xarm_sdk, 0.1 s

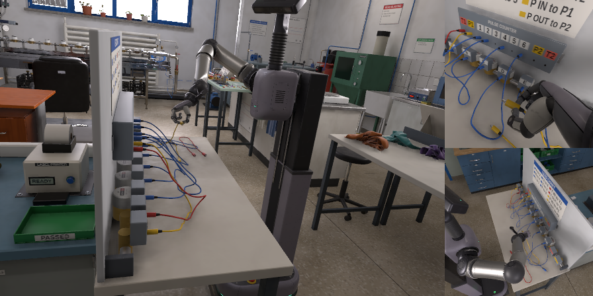R 453 32 1009, -3 53 -85, 100 5 0, 2, tips 14 28 90, 16 47 92, 6 38 53, -9 36 47. Base. Camera 640 1281 1352, -28 -91 -32, -96 26 10
arm.set_servo_cartesian([452.6, 31.6, 1008.8, -179.9, -31.9, 92.6])
arm.set_gripper_position(17)
arm.move_thumb(14.2, 28.2, 90.4)
arm.move_index(15.8, 46.9, 92.0)
arm.move_middle(5.6, 37.8, 53.0)
arm.move_ring(-8.6, 35.8, 46.6)
base.move(0.0, 0.0, 0.0)

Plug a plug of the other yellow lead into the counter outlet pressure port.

arm.set_servo_cartesian([452.8, 30.8, 1008.8, -179.9, -31.8, 92.7])
arm.set_gripper_position(3)
arm.move_thumb(16.6, 44.5, 80.7)
arm.move_index(18.8, 30.5, 80.7)
arm.move_middle(5.7, 37.9, 52.9)
base.move(0.0, 17.4, 0.1)
